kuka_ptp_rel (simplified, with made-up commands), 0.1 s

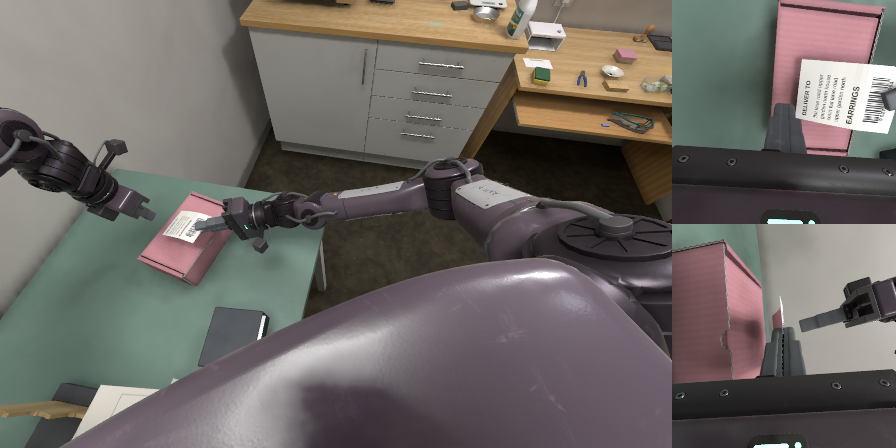R joints 49 26 -91 75 8 24 -33, 534 120 953, 29 95 -10, 9 8 99, 0. L joints 80 38 -86 70 -75 -3 73, 604 221 975, 12 -14 -98, -73 -68 0, 0. Torso joints 821. Base. Head -26 60. Camera 117 -28 1514, 44 -22 -87, -43 -90 0

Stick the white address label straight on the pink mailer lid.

R: PTP_REL {A1 -0.54, A2 -2.25, A3 0.03, A4 -3.74, A5 0.23, A6 1.29, A7 -0.34}
R: GRIP(0.0)
L: PTP_REL {A1 0.16, A2 -0.68, A3 -0.26, A4 -0.81, A5 -0.39, A6 0.00, A7 -0.08}
